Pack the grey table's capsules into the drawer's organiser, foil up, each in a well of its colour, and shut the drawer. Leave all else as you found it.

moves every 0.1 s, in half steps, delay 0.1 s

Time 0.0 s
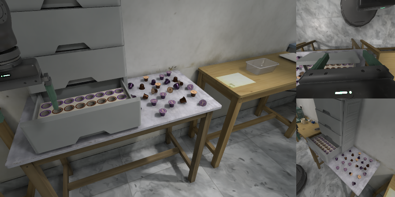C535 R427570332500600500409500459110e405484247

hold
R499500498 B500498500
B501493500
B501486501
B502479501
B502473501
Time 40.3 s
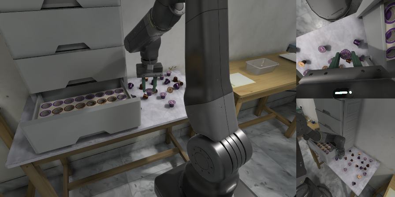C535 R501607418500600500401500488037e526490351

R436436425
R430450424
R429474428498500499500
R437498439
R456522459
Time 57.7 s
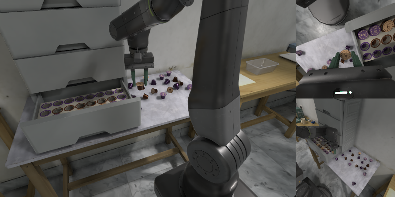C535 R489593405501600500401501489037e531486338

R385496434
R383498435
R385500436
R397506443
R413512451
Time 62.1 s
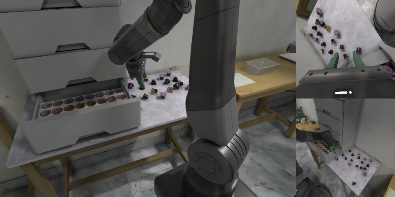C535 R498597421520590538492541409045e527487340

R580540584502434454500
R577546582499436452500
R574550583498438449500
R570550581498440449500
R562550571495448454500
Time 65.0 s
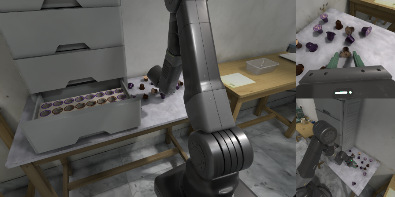C535 R532632458534570562588500452045e528508387

hold
hold
hold
R497474494499500502500
R492450489498502504500
R478436477497504510500
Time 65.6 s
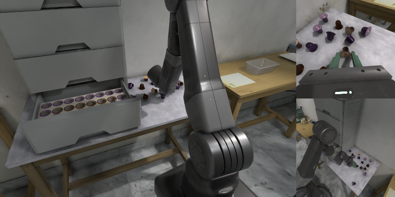C535 R532630458534571562587500452036e528507385

R464436465493506517500
R453438452490510522500
R446446444490512524500
R442452439489514526500
R439454436487514529500
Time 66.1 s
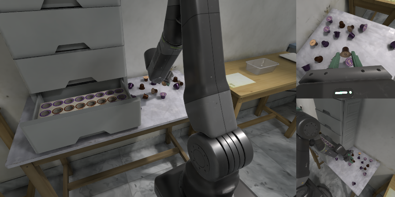C535 R521614448526580555583511445036e525495364

R433454430483516532500
R427452425479518534500
R418450420473520538500
R415450416468522539500
R408456417463522539500
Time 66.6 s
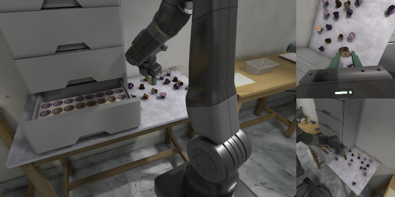C535 R502601429506592538568524431036e529487343

R405462420461522538500
R398472423457522538500
R395482428453520536500
R401496443453518532500
R415510455459514526500
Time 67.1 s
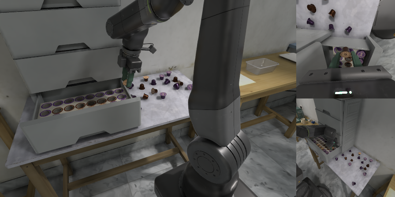C535 R472591406473596501543513411036e529486339

R443526472473510517500
R470534484484506509500
R489526494
hold
R503500499
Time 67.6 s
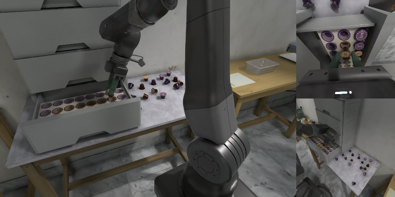C535 R461597400462591485537500407036e524489345

hold
hold
hold
R503500499
R503502499
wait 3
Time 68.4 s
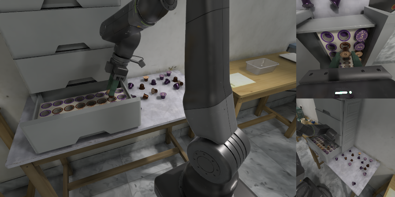C535 R461598400462591485537500407036e523489345

R500510500499500502500
R500522500
R502526501
R503520499
R503514499
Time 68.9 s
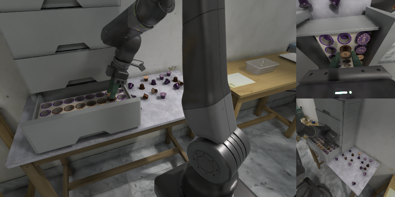C535 R461603400462591485537500407036e521490347

R503508499500500500509
R503504499
hold
hold
hold
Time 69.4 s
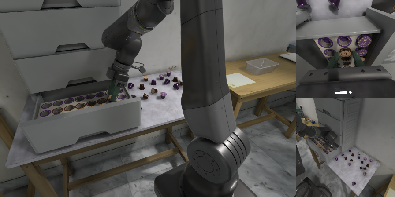C535 R462604400462591485537500407045e521490348

hold
R506476501
R515456506501500498500
R544456515506502494500
R574472526509502491500
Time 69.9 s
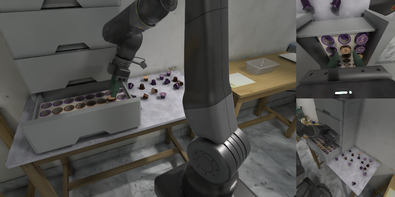C535 R466597402464592487537501407045e525488345

R598494537510500490500
R609512547512500486500
R609526554513500484500
R605532563511500483500
R598540571506502480500
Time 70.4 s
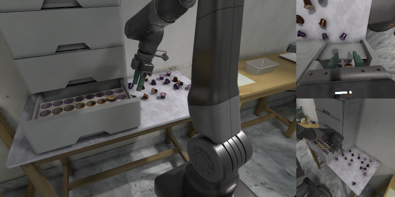C535 R491600414474596496537506407045e531487345

R590546578505502478500
R583550583503500477500
R577552584502500479500
R569552575503502481500
R557550562504500484500
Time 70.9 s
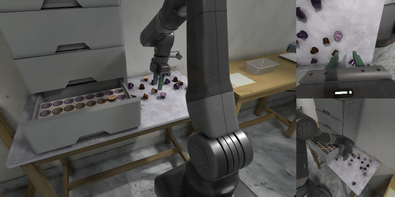C535 R514613435492600498536501407045e529494363

R538546543502500488500
R521540525502500492500
R509524509
R504508502
hold
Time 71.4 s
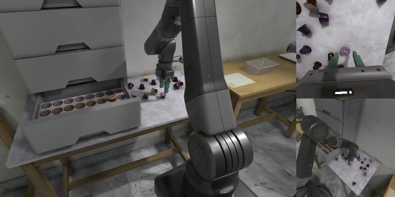C535 R522622444500600500536500407045e527501376

hold
hold
hold
R499498497
R497498496
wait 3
R498514499
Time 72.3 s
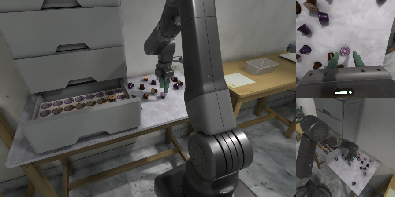C535 R521622443500600500536500407045e527501376

R497528501
R498530499
R501524498
R501516498
R500510500
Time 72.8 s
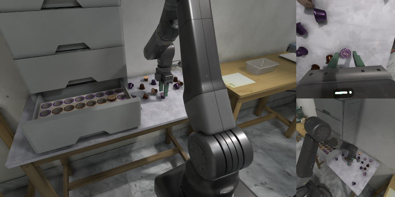C535 R521629444500600500536500407045e526503380

hold
hold
R501498498501500498489
R501500498
hold
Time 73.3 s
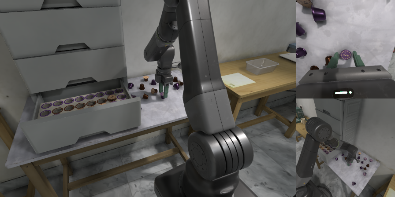C535 R521630444501600500536500407045e525504380

hold
hold
hold
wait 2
R497476496
R496452491
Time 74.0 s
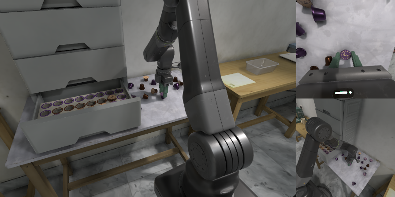C535 R521630444501600500536500407036e525504380

R484434478502498501500
R472426463503498504500
R459424442504498505500
R447428426505498503500
R439434420504496502500
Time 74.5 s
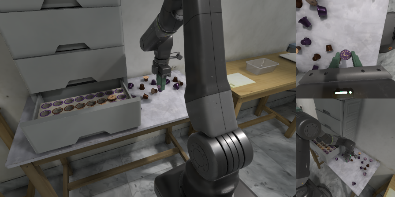C535 R515613436499600502537503407036e528495365

R433438421503498504500
R427444425
R420448430
R409456440497500501500
R403466448494502499500
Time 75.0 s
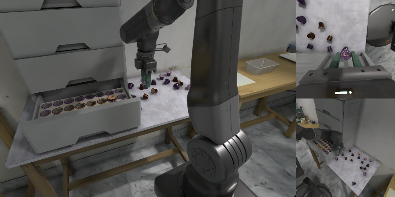C535 R496597415497600505539506408036e530487342

R405484458493502496500
R418504467493502496500
R443522479
R470532488497502501500
R489524494
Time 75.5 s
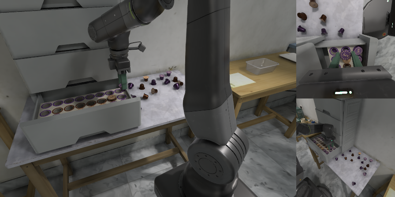C535 R474594405500600501537501407036e522488341

hold
R503500499500500500500
hold
hold
R502512501
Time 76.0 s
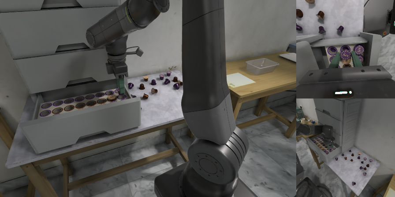C535 R472598404500600500537500407036e520489343

R502524501
R502528501
R500524500
R500518500
R501510498500500500505
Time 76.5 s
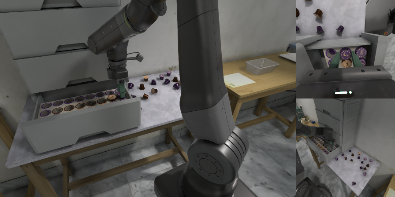C535 R472604405500600500537500407036e517490345

hold
R503500499
hold
hold
hold
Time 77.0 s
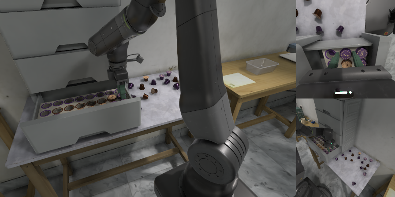C535 R472605405500600500537500407041e517490345

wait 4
R506476501
R517456507501496503500
R543454516501488507500
R571468529502482510504
R592488545501476514500
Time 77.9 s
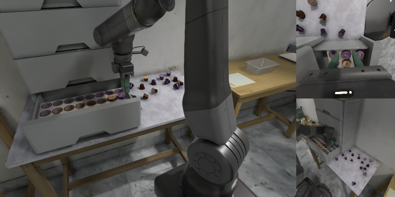C535 R481596408495600500544503410041e525488342

R599504560500472516500
R595514576499474515500
R586520585496476512500
R574524594494480508500
R564526600490484506500
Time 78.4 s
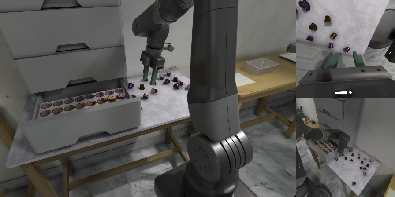C535 R503600427483598496561507421045e531489351

R558528604487488507500
R553530605487490507500
R550532606488490505500
R550532606490490506500
R548534605489492508500
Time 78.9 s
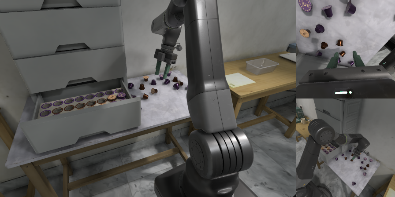C535 R518608456478596482569502428045e532504382

R547536602489492508500
R541538592490492506500
R534536577493494505500
R522534552495496504500
R514532533498496504500
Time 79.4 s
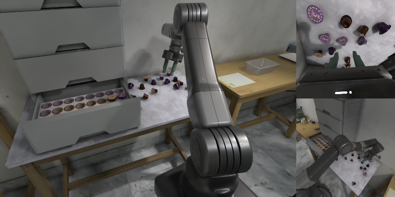C535 R530618481474592471574500433045e537530409

R506518514
hold
hold
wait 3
R496498498
hold
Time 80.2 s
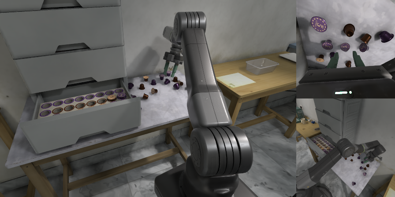C535 R531622484473592470575500434045e538537414

hold
hold
R498518495498500499500
R498536495498498499500
R497542496
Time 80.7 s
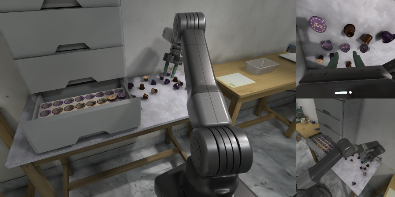C535 R531626484474591469576499435045e538539415

R499532497
R499522497
R499512497
R499506497
hold
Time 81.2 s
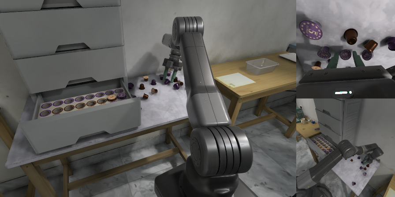C535 R531632483474591469576499435045e538541416

hold
R499498497500500500489
hold
hold
hold
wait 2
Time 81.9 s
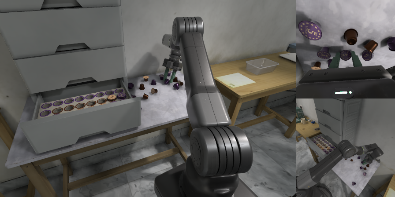C535 R531632483474591469576499435036e538541416

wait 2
R498476495502500501500
R493452487504498500500
R486434467513496498500
R474430447521492495500
R463430426528490494500
